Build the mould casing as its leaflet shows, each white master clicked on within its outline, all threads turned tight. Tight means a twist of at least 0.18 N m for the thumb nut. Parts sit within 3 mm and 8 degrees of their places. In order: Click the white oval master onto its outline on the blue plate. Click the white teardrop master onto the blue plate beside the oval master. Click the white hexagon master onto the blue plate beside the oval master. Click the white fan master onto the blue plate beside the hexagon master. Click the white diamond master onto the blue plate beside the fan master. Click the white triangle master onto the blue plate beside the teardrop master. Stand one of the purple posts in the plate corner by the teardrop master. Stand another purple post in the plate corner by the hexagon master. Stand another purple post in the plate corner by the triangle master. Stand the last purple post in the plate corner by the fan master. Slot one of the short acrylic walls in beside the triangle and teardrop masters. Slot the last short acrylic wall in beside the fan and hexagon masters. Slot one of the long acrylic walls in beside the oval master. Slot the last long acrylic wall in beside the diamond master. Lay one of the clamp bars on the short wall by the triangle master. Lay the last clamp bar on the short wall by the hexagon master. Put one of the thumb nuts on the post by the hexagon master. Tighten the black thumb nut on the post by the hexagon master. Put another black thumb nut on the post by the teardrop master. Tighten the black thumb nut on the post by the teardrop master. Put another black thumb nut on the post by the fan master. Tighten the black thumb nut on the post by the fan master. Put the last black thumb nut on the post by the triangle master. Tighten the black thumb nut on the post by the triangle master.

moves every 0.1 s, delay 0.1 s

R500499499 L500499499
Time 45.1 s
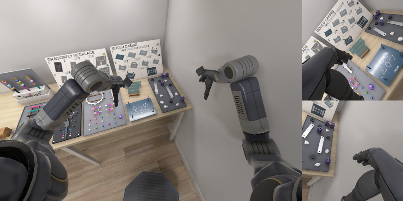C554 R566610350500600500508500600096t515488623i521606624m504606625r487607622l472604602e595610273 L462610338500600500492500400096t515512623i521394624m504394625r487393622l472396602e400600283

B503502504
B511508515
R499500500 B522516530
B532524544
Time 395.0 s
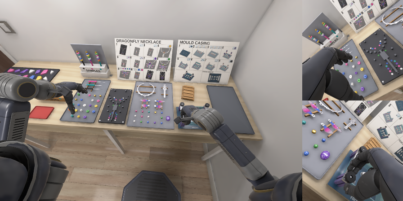C554 R547647325501600500482500598028t515526624i524568625m507569626r490540563l478540557e602618243 L417610328500600500492500400096t515512623i521394624m504394625r487393622l472396602e391607246

R502499500500451501500r500500502
R502498500500451501500l501500501
R501498501500451501500
R500498501500450501500m500500499
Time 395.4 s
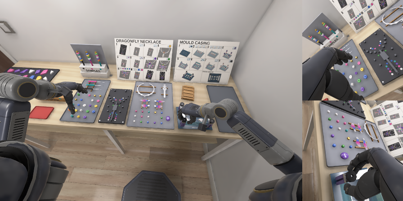C554 R547647324501600500419501559028t515526624i524568625m506569626r490540566l478540558e616600250 L417610328500600499492500400096t515512623i521394624m504394625r487393622l472396602e391607246

R500499500500448501500
R500499500500447500500l500499501
R500499500500446500500
R500499501500446500500e477481550
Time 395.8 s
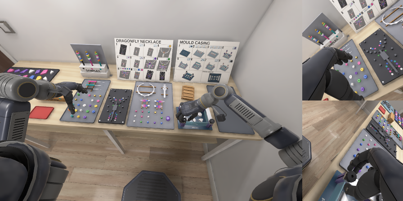C554 R547647325501600500401501485028t515526624i524568625m506569625r490540566l479539559e613594267 L417610328500600499492500400096t515512623i521394624m504394625r487393622l472396602e391607246

R499500500500447500500e474474550
R499500500501447500500
R500499500501448500500e469482537
R500499499500465500500
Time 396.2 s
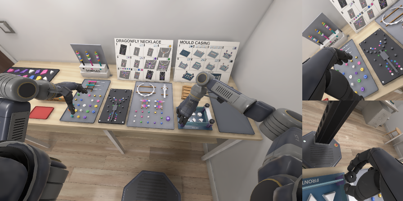C554 R547647325500600501444500417028t515526624i524568625m506569625r490540566l479539560e602586288 L417610328500600499492499400096t515512623i521394624m504394625r487393622l472396602e391607245

R500499500500487500500
R501500499
Rt500502500i500499500m500498500
Rt500504500i500496500m500496500
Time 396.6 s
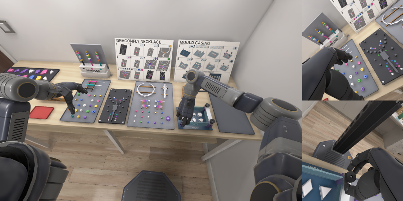C554 R547646325500600500472500404028t515526624i524568625m506569625r490540566l479539560e597582293 L417610328500600499492499400096t515512623i521394624m504394625r487393622l472396602e391607245

hold
Rt500504500i500496500m500501500
Rt500504500i500496500m500501500
Rt501503499i499499499m500498499l500501499
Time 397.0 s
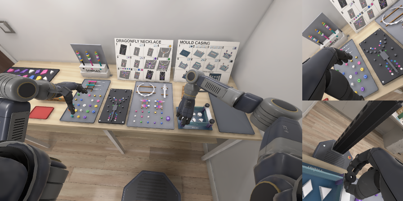C554 R547646325500600500472500404022t515529624i524565625m507567625r490540566l479539560e597583293 L417610328500600499492500400096t515512623i521394624m504394625r487393622l472396602e391607246

Rt501507498i499497499m500495499r500500497l501501498
Rt501509497i499496498m500494498l501500497
R500500499500501500500t501506498i499496499m500496499r500500497l501500497
R501500499500518500500i499496499r500500497
R501500499500540500500r500500497l500500498e523511476
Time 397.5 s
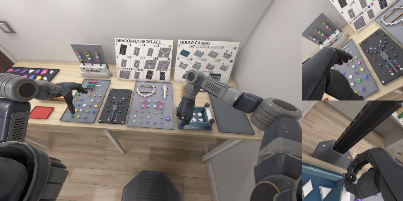C554 R547647325500600500471500404020t515531624i524565625m507566625r490540563l479539557e597583293 L417610328500600499492499400096t515512623i521394624m504394625r487393622l472396602e391607245

R501499498500551500500t500507498i499495499m499495499r500500497l500500498
R501499498500553500500t501509498i499494499r500500497l500500498e530515458
R501500498500553501500t500508498i499495499l500501498
R501500498500553501500t501507499m500496499r500501497l500501498e524515452
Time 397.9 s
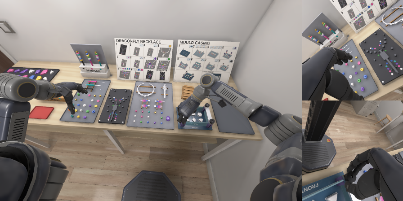C554 R547647325501600500417501445019t515531623i523565625m506566625r490540560l479539554e608589279 L417610328500600499492500400096t515512623i521394624m504394625r487393622l472396602e391607246

R500499499500553500500t501508498m500495498l500501498
R500499499500553500500t501509497i499494498
R500500498501551500500t500508498i500495499r500501499l500501499e506516457
R500500498500548500500t500509497i499494498l500501499e497522463
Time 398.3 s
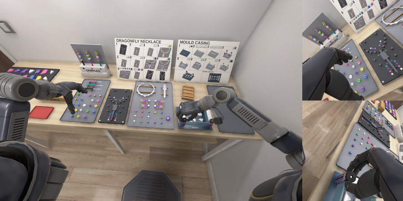C554 R547646325501600500403501522019t515531624i523565625m506565625r490541557l478541552e617594259 L417610328500600499492500400096t515512623i521394624m504394625r487393622l472396602e391607246

R500500499500547500500t500510497m500495498r499502499
R500500499500546500500m500494498
R500499499500547500500
R500499500500550500500
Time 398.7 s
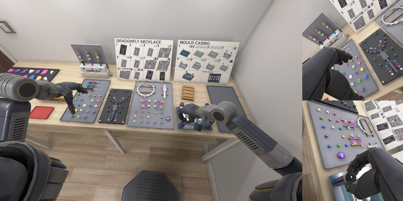C554 R547647324500600500441500581019t514531623i523564625m506566625r490542556l478542551e614605246 L417610328500600499492499400096t515512623i521394624m504394625r487393622l472396602e391607246

R500499501501553500500
R500499501500554499500
R500499500500553499500
R501500500500550499500e455518529
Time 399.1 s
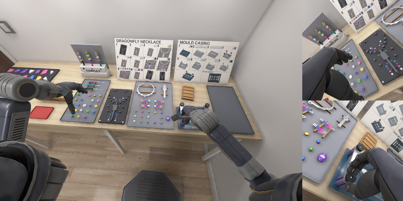C554 R546647325499600500516500599019t514530624i523563625m506565625r490542556l478542551e595623246 L417610328500600500492500400096t515512623i521394624m504394625r487393622l472396602e391607246

R501500500499546499500t502509498i500497499m500496499
R501500499499529499500t501503500i500499500m500499500
R501499499500511499500t500499500i500501500m500501500
Rt500498500i500502500m500502500
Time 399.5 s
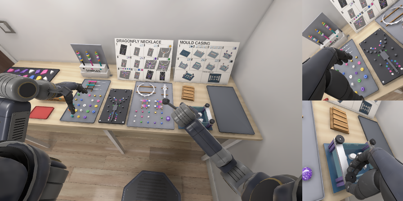C554 R546647325500600501571500571020t513530624i524564625m506565625r490542556l478542551e580628256 L417610328500600499492499400096t515512623i521394624m504394625r487393622l472396602e391607246

Rt500498500i500503500m500502500
Rm500502500
Ri500501500m500501500
R500501499500497500500t501499500r500499502l500499501
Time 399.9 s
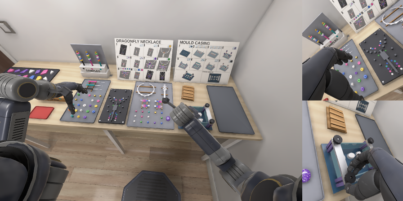C554 R546646325500600501572499569024t513528624i524566625m506567625r490542556l478542551e579628257 L417610328500600500492500400096t515512623i521394624m504394625r487393622l472396602e391607246

R500500498500483500500t501498500i500501500r500499504l500499504
R501500498500466500500t501498500l500499503e508506465
R502499498500456500500r500499506l501499505
R501498498500453500500t501499500m500501500e529491470
